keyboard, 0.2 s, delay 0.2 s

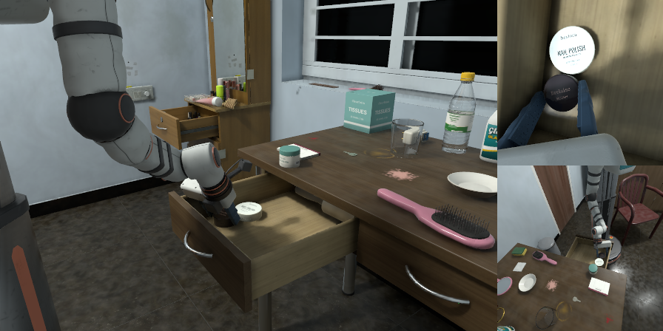R -47 435 778, 26 88 41, 84 0 -55, 64. Camera 1079, -1 36 93, 100 2 0

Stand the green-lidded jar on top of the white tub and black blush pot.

> d5 r29 w1
